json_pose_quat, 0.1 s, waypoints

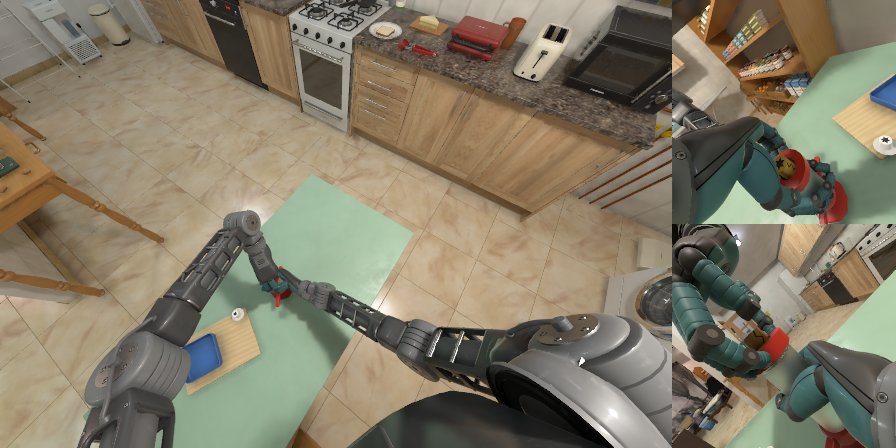R 479 112 920, 19 96 -20, 98 -19 0, 0, tips 15 41 121, 21 59 122, 4 49 122, -12 57 119. L 475 69 995, 0 -1 -100, 100 -6 0, 51, tips 15 -14 124, 24 -82 125, 6 -79 125, -10 -40 60. Base. Camera 214 -32 1740, 38 -23 -90, -51 -86 0
{"right": {"position": [0.479, 0.112, 0.920], "rotation": [0.403, -0.598, -0.492, -0.488], "gripper": 0.000, "thumb": [0.015, 0.041, 0.121], "index": [0.021, 0.059, 0.122], "middle": [0.004, 0.049, 0.122], "ring": [-0.012, 0.057, 0.119]}, "left": {"position": [0.475, 0.069, 0.995], "rotation": [0.005, 0.726, 0.687, -0.005], "gripper": 0.051, "thumb": [0.015, -0.014, 0.124], "index": [0.024, -0.082, 0.125], "middle": [0.006, -0.079, 0.125], "ring": [-0.010, -0.040, 0.060]}, "base": [0.000, 0.000, 0.000]}

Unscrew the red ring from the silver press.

{"right": {"position": [0.479, 0.112, 0.919], "rotation": [0.402, -0.599, -0.493, -0.487], "thumb": [0.018, 0.063, 0.112], "index": [0.021, 0.051, 0.119], "middle": [0.005, 0.044, 0.120], "ring": [-0.012, 0.055, 0.118]}, "left": {"position": [0.476, 0.070, 0.996], "rotation": [0.005, 0.613, 0.790, -0.004], "gripper": 0.036, "thumb": [0.018, -0.054, 0.112], "index": [0.022, -0.060, 0.121], "middle": [0.006, -0.057, 0.118], "ring": [-0.010, -0.041, 0.058]}}
